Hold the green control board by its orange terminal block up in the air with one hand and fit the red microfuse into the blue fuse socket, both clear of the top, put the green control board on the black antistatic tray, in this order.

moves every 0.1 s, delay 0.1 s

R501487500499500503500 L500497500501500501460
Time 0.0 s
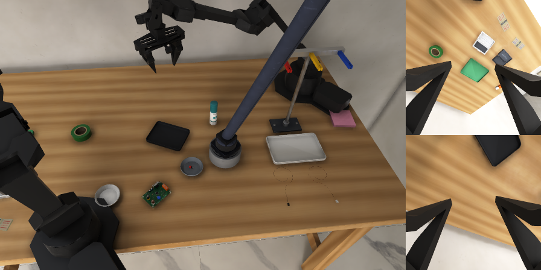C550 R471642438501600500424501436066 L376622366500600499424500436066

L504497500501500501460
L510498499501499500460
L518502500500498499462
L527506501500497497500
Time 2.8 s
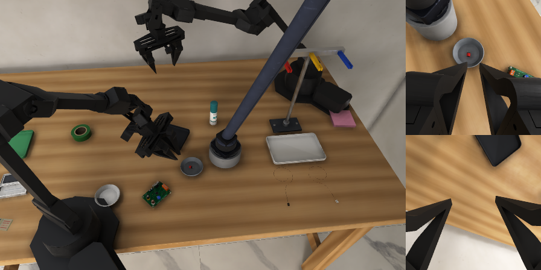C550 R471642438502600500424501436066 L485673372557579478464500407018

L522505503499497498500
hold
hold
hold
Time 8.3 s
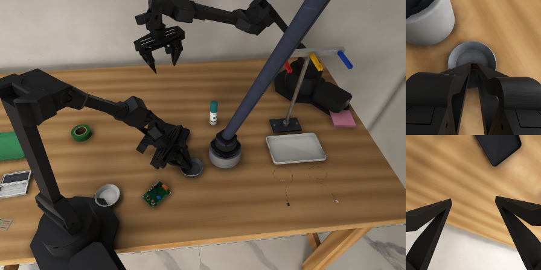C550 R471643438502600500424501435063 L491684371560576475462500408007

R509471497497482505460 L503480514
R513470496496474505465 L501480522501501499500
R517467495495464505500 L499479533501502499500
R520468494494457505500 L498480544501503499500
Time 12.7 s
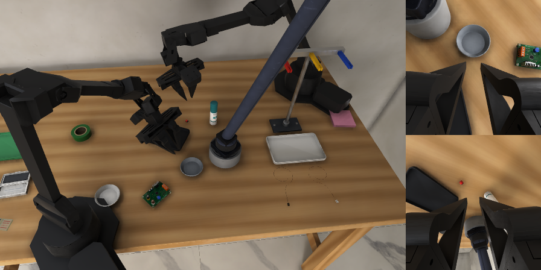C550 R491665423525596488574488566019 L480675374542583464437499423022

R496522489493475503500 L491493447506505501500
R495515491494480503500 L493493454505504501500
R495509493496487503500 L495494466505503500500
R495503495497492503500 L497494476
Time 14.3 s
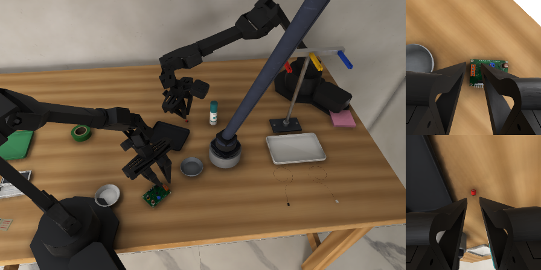C550 R489681421525596492533499594019 L474680352536587465430501429022

R499504499
hold
hold
hold
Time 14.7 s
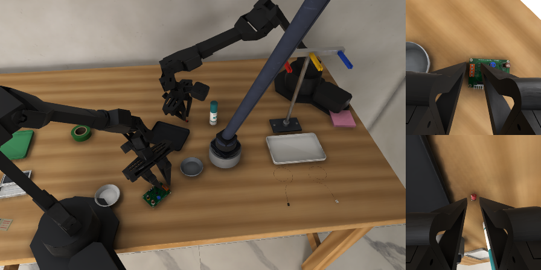C550 R488683421525597492532500595019 L474681352536586465430500429022

hold
R497490499498508503500 L499504501
R495486499497515504500 L499507502499499499500
R497493500498516503500 L499509502
R498498501499510502500 L499510501
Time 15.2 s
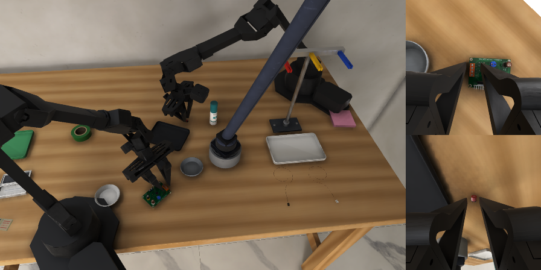C550 R489685421525596489542499591019 L474682352537586465430501429022

R499496500 L499508501
hold
hold
hold
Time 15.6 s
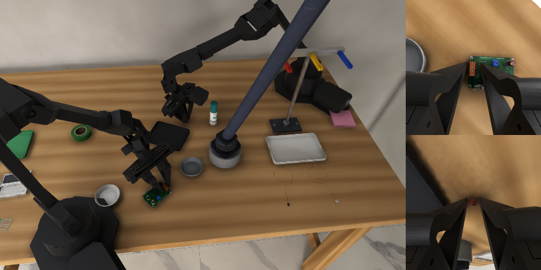C550 R489686421524596489545499590018 L474684352537586465430501428022

hold
R497488499
R497485498
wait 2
R496485497
hold
R495485497498500503500
hold
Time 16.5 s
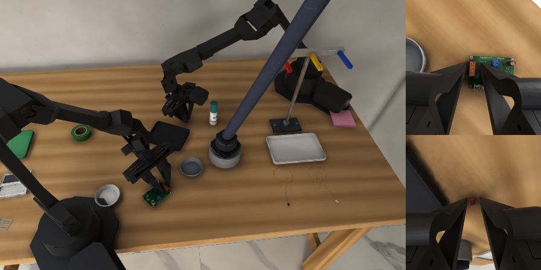C550 R489686421525596489545499589019 L474684352537586465431501428022

hold
R494486497498500504500
R493486497
hold
R492486497
hold
R493487497498500504500
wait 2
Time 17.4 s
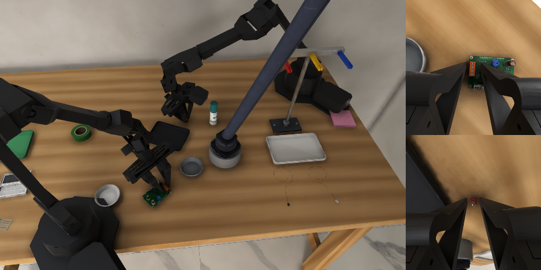C550 R489686421524596488545499589019 L474684352537586465431500428022

R495489497
R496491498
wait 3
R497490498
hold
hold
R498490500499500502500
R499490501
R500490501500500502500
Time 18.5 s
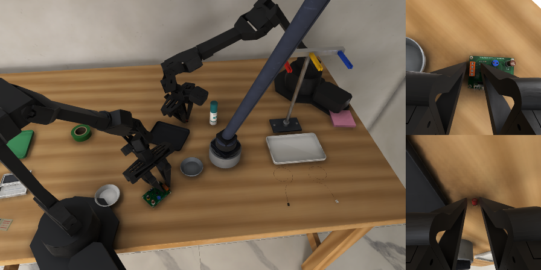C550 R488686421523597488545500589019 L474684352537586465431500428022

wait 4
R497487500
R496486500
hold
hold
hold
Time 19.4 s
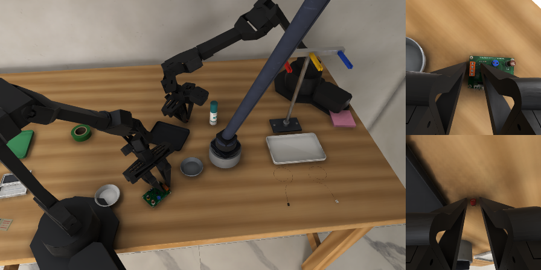C550 R489686421524596489545499589019 L474684352537586465431500428022

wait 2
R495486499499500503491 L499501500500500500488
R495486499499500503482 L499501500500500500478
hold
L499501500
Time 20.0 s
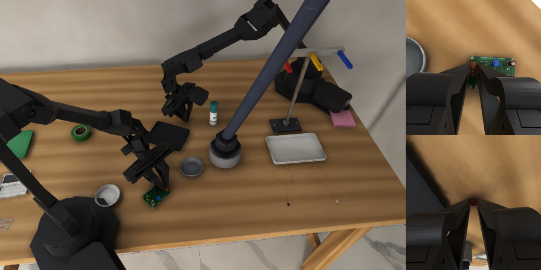C550 R489686421524596489545499589008 L474684352538586465431501428007

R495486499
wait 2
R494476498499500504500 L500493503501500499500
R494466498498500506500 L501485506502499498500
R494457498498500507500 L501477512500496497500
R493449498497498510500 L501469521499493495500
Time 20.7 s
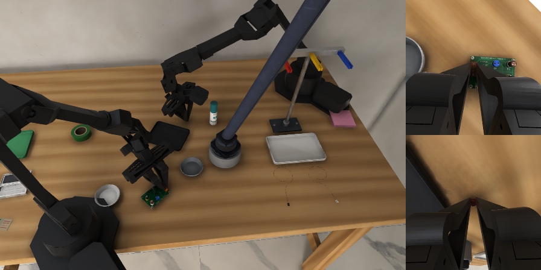C550 R489685421524596489545498589007 L474682352538585464432499427006

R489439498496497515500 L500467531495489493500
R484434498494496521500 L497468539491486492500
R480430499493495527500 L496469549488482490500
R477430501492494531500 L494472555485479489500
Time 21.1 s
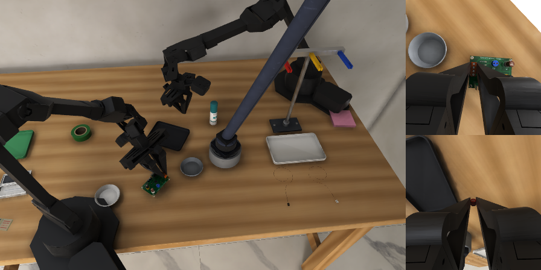C550 R486673421512598487541507591008 L473674362548579462441497419008

R476429502492493534500 L492474559484477488500
R476429503492493536500 L491475562483476487500
R476429503492493537500 L490475563483476486500
R476429502492493537500 L490475565483476486500
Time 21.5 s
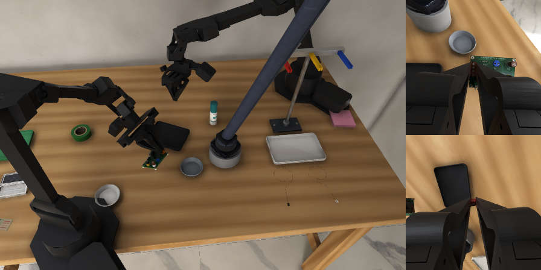C550 R479658421481596480528525593007 L471667379566565462461487409007

R477431502492493536500 L489475565484477486500
R479436501492494534500 L489475566484477485500
R480445499493495530500 L489475564485478485500
R481456497494496525500 L489476562485479485500
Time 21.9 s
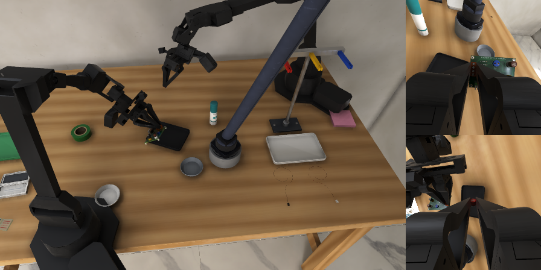C550 R472645421454584471511537592007 L468660398583548470482473405007

R482474494496497518500 L489478556487481487500
R484489492 L490481549489484488500
R487495493 L493484538492488491500
R491500493 L495487528495492493500
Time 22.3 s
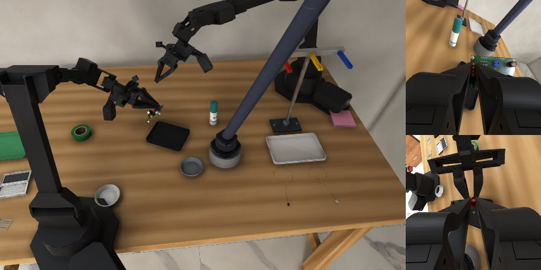C550 R466642420444576468503541591007 L465656414592534481495461408007

L497490518498495496500
hold
hold
hold
